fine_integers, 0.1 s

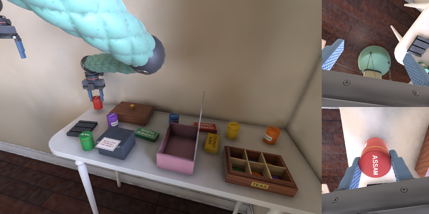R 853 -157 82, 0 -1 -100, -2 -100 1, 51. L 751 158 350, 0 0 -100, 0 -100 0, 110. Base. Camera -23 -516 505, 88 -2 -47, -1 -100 1
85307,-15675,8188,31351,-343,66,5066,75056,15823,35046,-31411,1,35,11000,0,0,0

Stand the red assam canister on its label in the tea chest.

84747,-17837,13076,31400,-110,9,4212,75047,15849,35036,-31400,0,33,11000,-2,-5,-1
